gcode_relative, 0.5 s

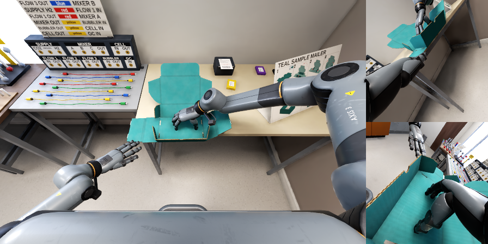R 511 -14 878, 0 2 -100, 7 100 2, 83, tips 17 -5 123, 28 93 126, 6 95 124, -17 97 121. L 338 264 833, 17 -13 -98, -79 58 -21, 27, tips 58 -103 74, 33 -140 100, 6 -153 101, -22 -141 101. Base. Head 0 55. Camera 117 1 1483, 58 0 -82, 0 -100 0

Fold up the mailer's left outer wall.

T1 G91 G1 X-0.7 Y-0.2 Z-1.3 A0.0 B0.0 C0.0 S67.9
T1 M100 (thumb) 0.1 -6.5 -0.8
T1 M100 (index) -0.3 3.1 -0.5
T1 M100 (middle) 0.0 1.0 0.4
T2 G91 G1 X3.2 Y-23.8 Z-33.7 A-3.0 B-3.5 C14.4 S26.8
M100 (base) 0.1 0.0 0.1
